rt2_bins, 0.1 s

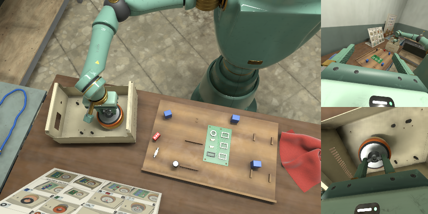R 440 -583 77, 1 0 -100, 7 -100 0, 40. L 403 242 404, 49 -86 -13, -87 -48 -6, 110. Camera 755 -315 892, -39 -8 -92, -9 99 -4

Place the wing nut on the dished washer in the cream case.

0 128 128 128 128 128 92 175 128 128 128 128 128 128 0
